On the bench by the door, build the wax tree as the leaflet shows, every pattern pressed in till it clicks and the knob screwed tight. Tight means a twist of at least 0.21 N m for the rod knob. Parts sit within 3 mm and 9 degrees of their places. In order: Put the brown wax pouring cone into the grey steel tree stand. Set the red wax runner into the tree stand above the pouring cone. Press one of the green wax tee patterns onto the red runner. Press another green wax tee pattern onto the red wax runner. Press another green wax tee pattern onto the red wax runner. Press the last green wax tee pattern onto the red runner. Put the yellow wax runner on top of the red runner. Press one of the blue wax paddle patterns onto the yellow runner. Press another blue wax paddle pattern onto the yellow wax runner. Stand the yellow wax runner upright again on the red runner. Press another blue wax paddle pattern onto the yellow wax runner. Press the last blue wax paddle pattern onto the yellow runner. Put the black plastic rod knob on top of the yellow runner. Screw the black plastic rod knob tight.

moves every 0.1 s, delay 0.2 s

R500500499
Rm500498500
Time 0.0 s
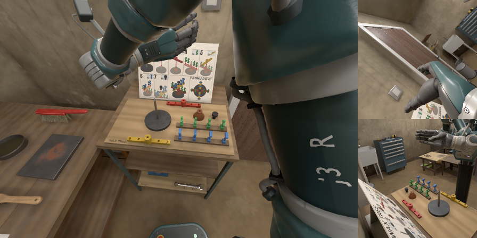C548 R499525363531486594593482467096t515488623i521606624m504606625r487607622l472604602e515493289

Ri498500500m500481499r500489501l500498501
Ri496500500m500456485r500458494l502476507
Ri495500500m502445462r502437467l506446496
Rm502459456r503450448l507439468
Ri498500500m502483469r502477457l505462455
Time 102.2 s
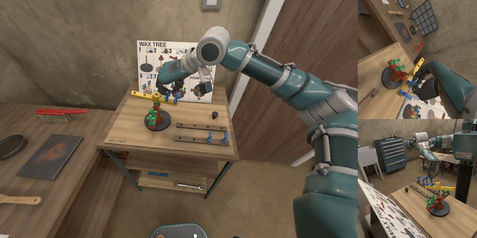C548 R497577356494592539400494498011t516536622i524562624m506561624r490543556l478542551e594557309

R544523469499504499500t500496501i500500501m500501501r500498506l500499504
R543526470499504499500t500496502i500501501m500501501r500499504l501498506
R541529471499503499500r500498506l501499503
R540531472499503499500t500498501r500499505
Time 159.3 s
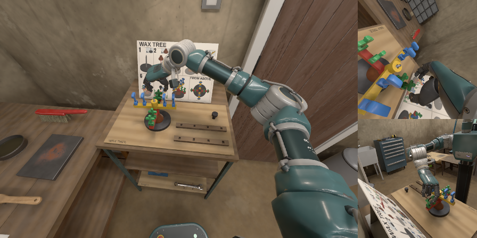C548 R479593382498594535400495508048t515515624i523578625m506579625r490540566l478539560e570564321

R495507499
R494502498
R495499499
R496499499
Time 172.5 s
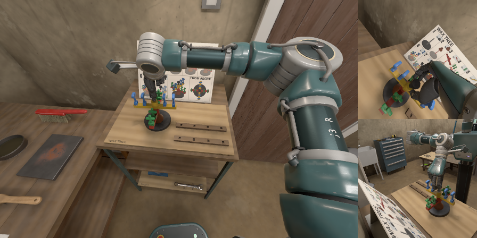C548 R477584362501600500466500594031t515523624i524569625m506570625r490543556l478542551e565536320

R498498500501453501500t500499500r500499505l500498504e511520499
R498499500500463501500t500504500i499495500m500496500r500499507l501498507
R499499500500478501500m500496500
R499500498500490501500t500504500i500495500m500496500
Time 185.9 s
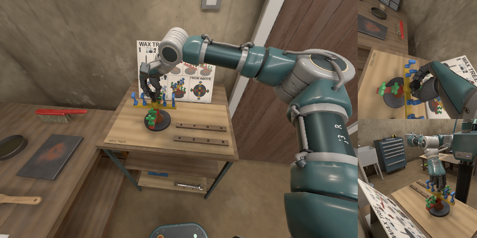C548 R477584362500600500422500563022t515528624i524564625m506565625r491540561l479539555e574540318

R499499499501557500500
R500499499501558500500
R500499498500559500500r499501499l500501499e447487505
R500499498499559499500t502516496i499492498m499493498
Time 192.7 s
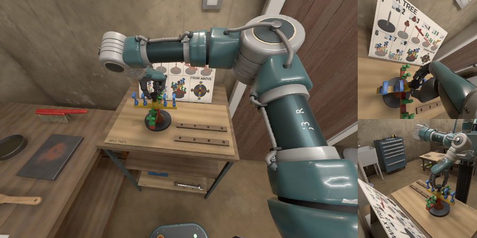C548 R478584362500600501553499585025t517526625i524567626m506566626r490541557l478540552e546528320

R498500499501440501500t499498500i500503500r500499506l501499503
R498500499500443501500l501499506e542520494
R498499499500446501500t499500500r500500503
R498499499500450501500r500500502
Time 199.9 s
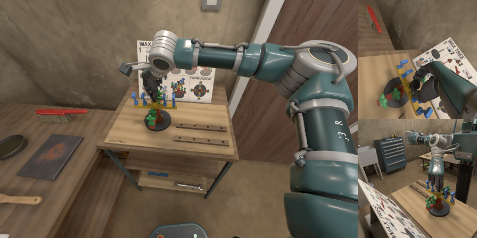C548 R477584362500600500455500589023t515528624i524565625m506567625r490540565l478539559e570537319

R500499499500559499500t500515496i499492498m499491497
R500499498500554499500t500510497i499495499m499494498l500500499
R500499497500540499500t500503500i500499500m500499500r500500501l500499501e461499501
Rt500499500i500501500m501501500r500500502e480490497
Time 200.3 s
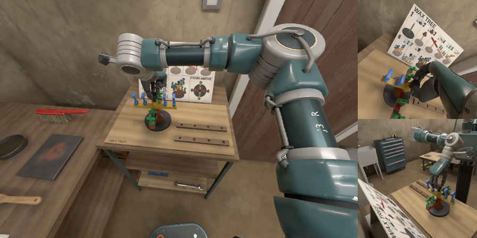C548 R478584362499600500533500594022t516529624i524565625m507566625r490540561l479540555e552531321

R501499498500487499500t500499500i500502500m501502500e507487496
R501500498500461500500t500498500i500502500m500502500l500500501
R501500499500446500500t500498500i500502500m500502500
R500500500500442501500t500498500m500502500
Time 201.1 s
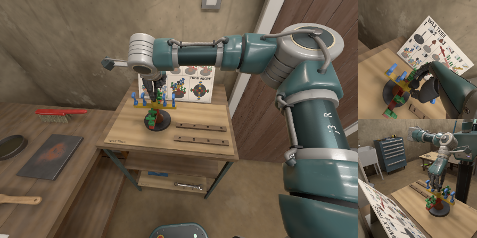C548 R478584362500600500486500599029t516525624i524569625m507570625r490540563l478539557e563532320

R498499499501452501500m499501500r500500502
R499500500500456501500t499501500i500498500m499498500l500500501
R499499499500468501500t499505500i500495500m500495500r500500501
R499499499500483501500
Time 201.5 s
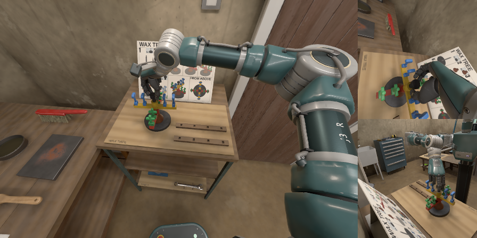C548 R477585362501600500424501565032t516524624i524570625m507571625r490540565l479539559e574540318

R498499498500494501500t500504500i499495500m500495500
Rt500499500i499495500m500500499
Rt500502500i500499500m500498500
Rt501509498i500497499m500496498r500500499l500500499
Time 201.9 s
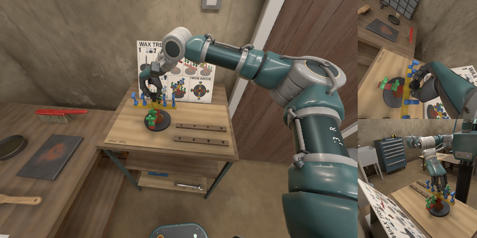C548 R477584362500600501408500540025t515527625i524566626m507567626r490540566l479539559e574545319

Rt502515496i499495498m500493498r500500497l501500497
R500500499500503500500
R499500499501511500500i499494499m499493498r500500497l501501497e502492498
R498499499501522500500t501513497r500500497l501500497
R499499499500534500500i499494498l500500498
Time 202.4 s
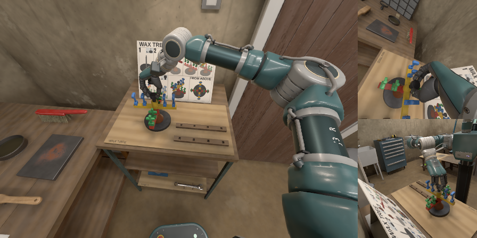C548 R477584362500600500409500541022t515528624i524564625m507566625r490540563l479539557e574545319

R499500499500543500500t501514497r500500497l500500498
R499500499500549500500t501515496i499494498m500492497l500500498
R499500499500554500500t501515496i499493498r500501497l500501498
R500499499500557500500t501517495i499491498m500491497l500501498
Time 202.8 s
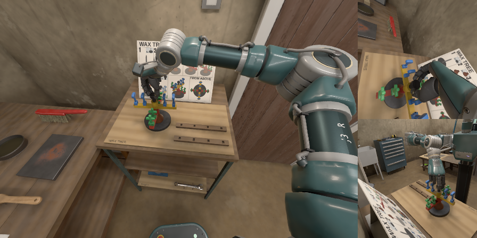C548 R477584362500600501433499574022t515528624i524564625m506566626r490540560l479539554e573538318

R500499499500559500500
R500499498500559500500r499501499l500501499e447491506
R500499498500559499500t501515496i498493498
R500499497500548499500t500507498i499497499m500496499r500501500
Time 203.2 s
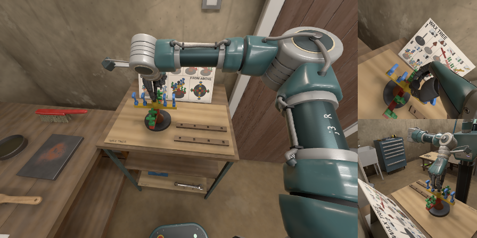C548 R477584362499600501504499600021t515528624i524564626m506566626r490541557l479540552e559532320

R500499497500532499500t499500500i500501500m500501500r501499500l500499500e469496499
R500499497500502500500t500499500e495487496
R500499498500472500500t500498500i500501500m500501500
R501500499499451500500t500497500i500501500m500502500
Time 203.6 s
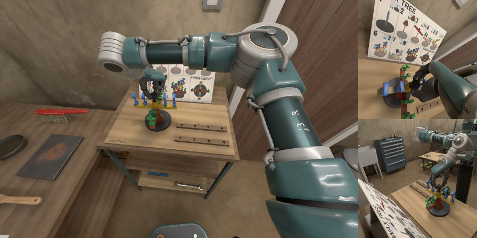C548 R478584362500600501564499577023t515528624i524565626m506567626r490541557l478541551e542530321

R501500499499444500500t500496500i500503500m500504500
R499500499500441500500i499505499m500504499r500499502l501500502
R498500499500440500500t500498500i499504499m500502499r499500505l501499505
R498500499500443501500i499502500r499500505e542520494
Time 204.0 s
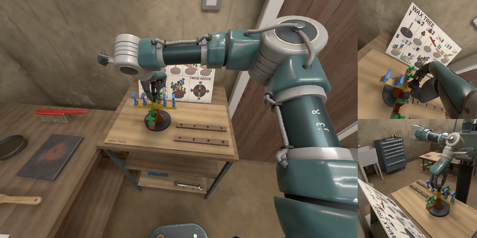C548 R478584362500600500517500599029t515525624i525568626m506569626r491540557l478540551e555529320

R499499499500447501500m500499500r500500503
R498499499501450501500i500499500r500500502l500500502
R498499499501453501500r500500502l500500502
R499500500500461501500t500505500i500495500m500496500r500500504l500500503
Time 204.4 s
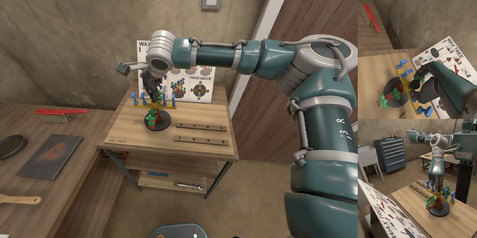C548 R477584362501600500442501582033t515523624i524572626m506571625r490540562l479539556e571536318

R499499500500476501500i500495500m500495500
R499499499500492501500t500505500i500495500m500495500
R499499498500508501500t500499500i500494500m500495500e503494498
R499500499500522500500i500495500m500498500
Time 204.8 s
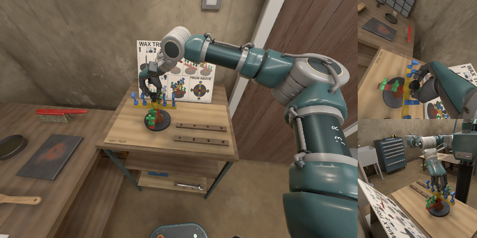C548 R477584362500600501409500541027t515526625i524568626m506568625r490540566l479539559e574544319

R499500499500535500500t500502500i500499500
R500500499500543499500t501509498i499498498m500497498r500500499e490487501
R500500499500549500500t501515496i499495498m500493497r500500497l500500498
R500500499500554500500t502518495i499491497m499490496l501500497
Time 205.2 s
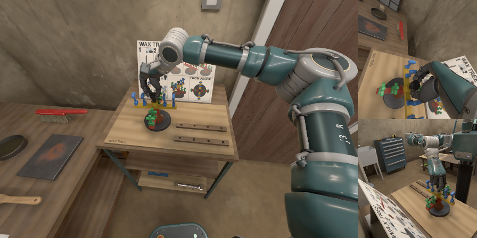C548 R477584362500600501422499563025t515525625i524563626m506566626r490540566l479539560e574540318

R500499499500557500500r500500497
R499499499500559500500t501515496r500500497l501501497
R500499498500559500500r500500497e446484504
R500499498500559499500t501514496m500492497l500500498
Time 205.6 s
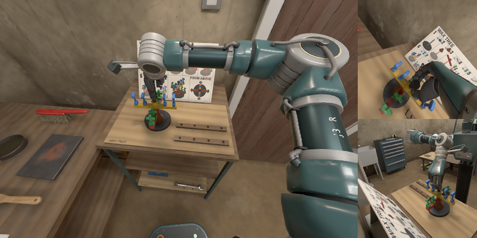C548 R477584362500600500483500599021t515529624i524564625m506566625r490540563l479539557e564534320

R500499497500548499500t501506499i499496499m500496499r499500500l500499500
R500499497500532499500t499500500i500501500m500501500r500500502l500500501
R500499497500502500500t500499500i500501500m500501500l500500502e496498500
R500499498500473500500t500498500i500502500m500502500e523496499
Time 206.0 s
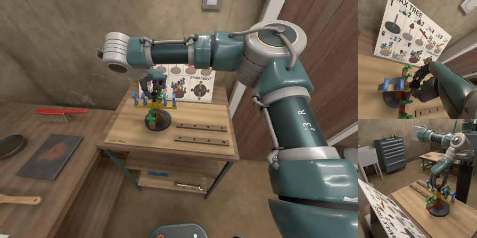C548 R478584362500600501557499582021t515528624i525564625m506565625r490540561l479539555e545530321

R501499499500452500500t500498500i500501500m500502500
R500500499500443500500t500496500i500503500m500504500
R499500499500440500500m500503500e553511495
R499500499500440500500
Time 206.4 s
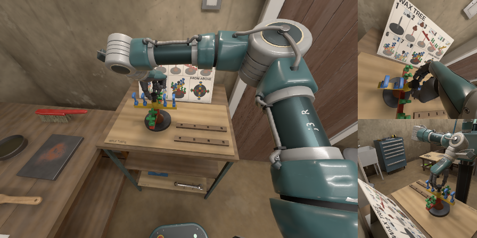C548 R478584362500600501536499593026t515526624i525567625m506568626r491540563l479539557e550530321

R498500499500443500500i499501500r500500501l500500501
R498500499500447501500i499501500r500500502l500500502
R498499500500450501500e522521497
R499499500500454501500r500500502l500500502
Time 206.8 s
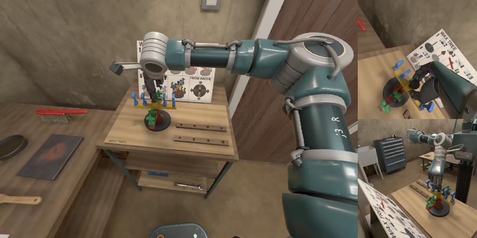C548 R477584362501600500457500590032t515523624i525570626m506571626r491540563l479539557e569536319

R499499499500461502500t500505500i500495500m500495500
R499499499500476502500i500494500
R499499499500489501500t500505500i500494500m500494500
Rt500499500i500494500m500494500
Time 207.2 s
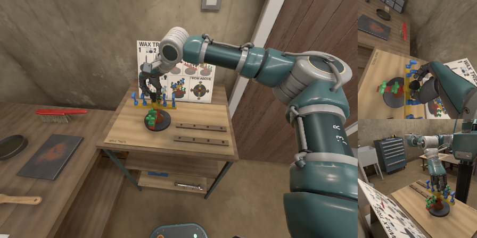C548 R477584362500600501412500548031t515524624i524569626m506570626r491540565l479539559e574544319

Ri500494500m500499500
Rt500503499i499498499m500498499
Rt501511498i499497499m500496498r499501499l500500499
Rt501516496i499496498m500494497r500500497l501500497
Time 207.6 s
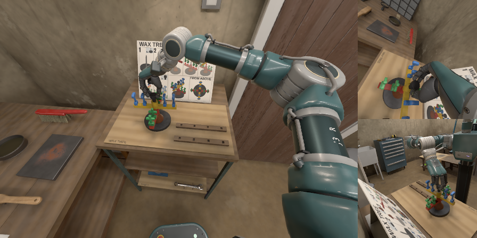C548 R477584362499600501408499539024t515525625i524563626m506565626r491540566l478539559e574545319

Rt501514497r500500497
R499500499500503500500i499494498m500493498r500500497l501501497
R499500499500511499500t501513497i499493498r500500497l501500498
R500500499501522499500m500492497r500500497l500500498
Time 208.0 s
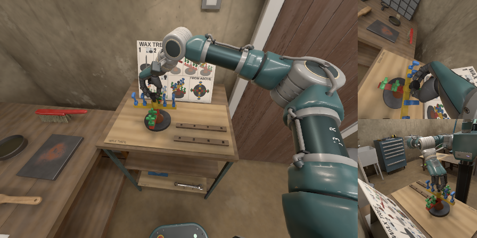C548 R477584362499600500408499539022t515527624i524563625m506565625r490540563l479539557e574545319

R500501499501534499500t501514496r500500497l500500498
R501501499500543500500r500500497l500500498
R501501499500550500500t502516496i498492498m500491497l500501498
R501500499500554500500t502517495i498491497m500490496r500501498l500501498
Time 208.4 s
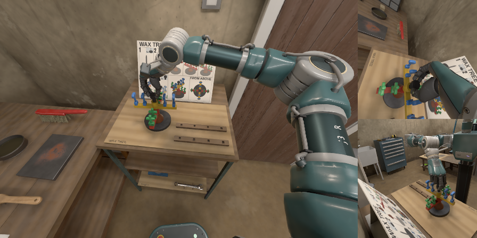C548 R477584362500600501422499562021t515528624i524563625m506565626r490540560l479540554e574541318

R500500499500557499500
R500500499499559499500i498490497m499489496l500501499e451485507
R501500498500560499500r499501499l500501499
R501500498500560499500t500515496i498491498m499491497e444495504
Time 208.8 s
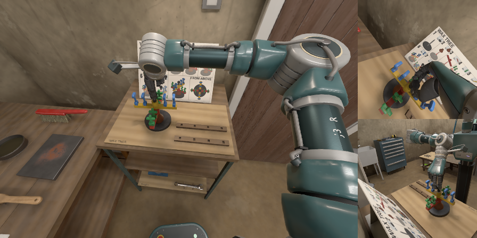C548 R478584362500600501483499598021t516529624i524563625m507565626r491541557l479541552e564534320

R501500497500548499500t500507499i499496499m500496499
R500500497500532499500t499500500i500500499m501501500r501499501l500499501e469497499
R501500497500502500500t499499500i500501500m501501500e495488496
R501500498499473500500t499499500i500502500m500502500
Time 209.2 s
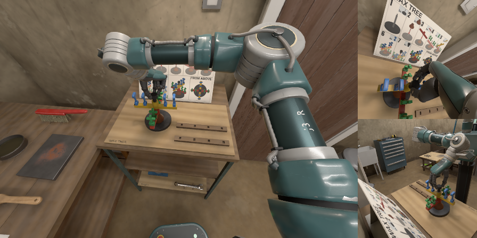C548 R478584362500600501557499582021t517528624i524564626m506565626r490541556l478542551e545531321

R501500498499452500500t500498500i500502500m500502500
R500500499499443500500t500496500i500503500m500504500
R498500499500440501500t499495499i499505499r499500503l501499502
R498500499500439501500t499498500r499499504l501498503
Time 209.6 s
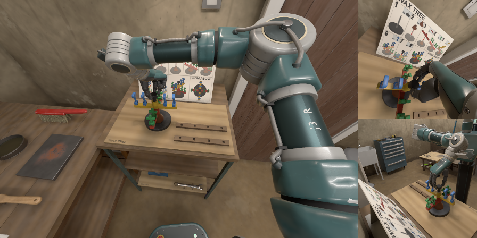C548 R478584362501600500537499593026t516526625i525567626m507567626r491540557l478541552e550528321

R498500499500442501500i499502500r499500507l501499505e541520495
R498499499501445501500r500501504
R497498499501449501500r500501503l500500503
R498499499500453501500i500499500r500500502
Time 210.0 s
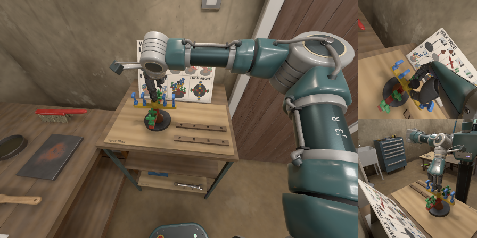C548 R478585362501600500459501591034t515522624i524572625m507570626r490539562l479539555e568535319

R498498499500461502500t500505500i500495500m500494500r500500502l500500502
R499499499500475502500t500506500i500494500
R499499499501492501500i500494500m500494500
R499499498501508500500t500505500i500494500m500498499e500493499
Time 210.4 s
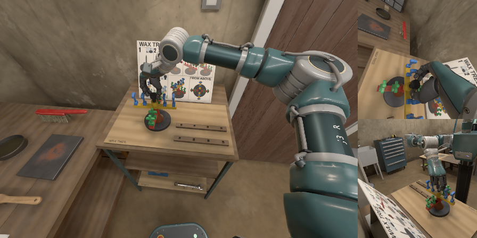C548 R477584362501600500412501548031t515524625i524570626m507569626r490540565l479539559e574543319

R499499498500521500500t500504499i500498499m499497498
R499500499500534500500t501510497i499496498m499494497r500500498l500500499
R499500499500543500500t502516495i499493497m499490496r500500497l501500497e492485500
R499499499500550500500t502517495i499492498m500490497
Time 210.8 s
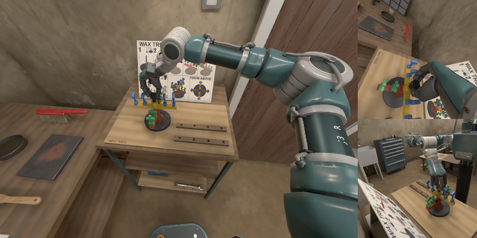C548 R477584362500600501415500552024t514527625i524565626m507567626r490540566l479539559e574542318

R500499499500554500500r500500497l501501497
R500499499500557500500i498492498r500500497e461481506
R500499499500559500500t502516495l500500498
R500499499500560500500r500500497l500500498
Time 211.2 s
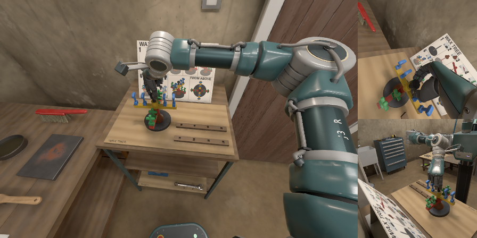C548 R478584362500600500464500593022t515529624i524565625m506566626r490540563l479539556e568535319

R500499498500559499500t501515496e444495504
R500499498500548499500t501507498i500497499m500496498r500500499
R500499498500532499500t499500500i500501500m500501500r500500502l500500501e468496499
R500499498500503500500t500499500m500501500r500500502
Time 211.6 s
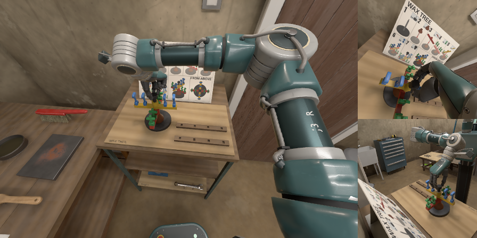C548 R478585362499600500543500590022t515528624i524565625m506565626r490540559l479540554e549531321

R500499498500474500500t501499500i500502500m500502500e521494498
R501499499500454500500t501498500i500502500m500502500
R501499499500446500500t500496500i500504500m500504500
R499500499500443500500e549510496
